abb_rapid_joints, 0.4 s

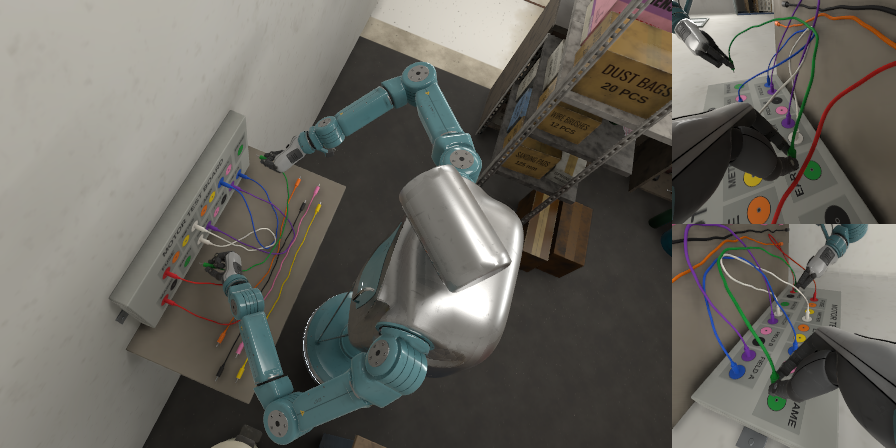R joints 81 62 -103 111 22 -18 -5, 538 -221 190, 78 -11 -62, 14 99 -1, 0, tips 14 35 126, 16 56 127, 6 45 63. L joints 33 36 -51 103 26 -35 -44, 543 125 123, 78 11 -61, -14 99 0, 0, tips 14 -36 124, 16 -58 126, 6 -45 63. Torso joints 419. Base. Camera 224 421 1346, 3 -42 -91, -92 -37 14
T_ROB_R: MoveAbsJ [80.7,61.7,-103.0,110.7,22.3,-17.9,-4.7], vmax, fine, tool0;
T_ROB_R: g_MoveTo 0.4;
T_ROB_R: Set_thumb [14.1,35.1,125.8];
T_ROB_R: Set_index [16.3,56.1,126.8];
T_ROB_R: Set_middle [6.5,44.9,63.1];
T_ROB_L: MoveAbsJ [32.8,36.2,-50.8,102.6,26.4,-35.4,-43.7], vmax, fine, tool0;
T_ROB_L: g_MoveTo 0.0;
T_ROB_L: Set_thumb [14.4,-36.4,124.4];
T_ROB_L: Set_index [15.7,-57.7,126.1];
T_ROB_L: Set_middle [6.3,-44.8,63.1];
Set_torso [418.8];
Set_base [0.0,0.0,0.0];

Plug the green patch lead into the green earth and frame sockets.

T_ROB_R: MoveAbsJ [94.0,55.5,-120.3,98.9,33.7,-0.7,-12.4], vmax, fine, tool0;
T_ROB_R: g_MoveTo 0.0;
T_ROB_R: Set_thumb [15.1,46.1,122.8];
T_ROB_R: Set_index [17.2,45.1,123.8];
T_ROB_R: Set_middle [6.5,44.8,64.0];
T_ROB_L: MoveAbsJ [44.2,38.1,-66.6,87.4,48.4,-18.2,-59.8], vmax, fine, tool0;
T_ROB_L: Set_thumb [16.4,-49.2,120.5];
T_ROB_L: Set_index [17.7,-44.0,121.3];
T_ROB_L: Set_middle [6.3,-45.5,62.3];
